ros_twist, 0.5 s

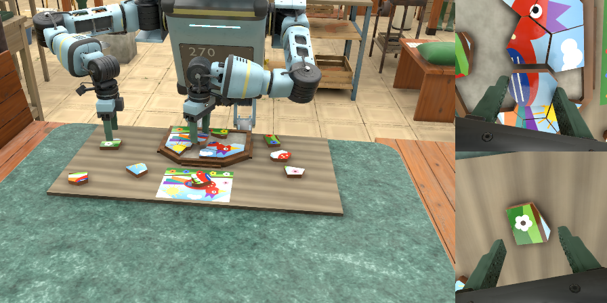R 435 -295 66, 0 0 -100, -99 -12 0, 67. L 429 -13 71, 1 0 -100, 92 -40 1, 57. Base. Camera 1633 176 716, -86 -7 -50, -10 100 2

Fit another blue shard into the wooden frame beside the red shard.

right_twist: {linear: {x: 0.000, y: 0.000, z: -0.026}, angular: {x: -0.01, y: 0.01, z: 0.00}}
right_gripper: {position: 0.067}
left_twist: {linear: {x: 0.001, y: 0.000, z: -0.019}, angular: {x: 0.00, y: -0.02, z: 0.00}}
left_gripper: {position: 0.047}
cmd_vel: {linear: {x: 0.000, y: 0.000}, angular: {z: 0.000}}
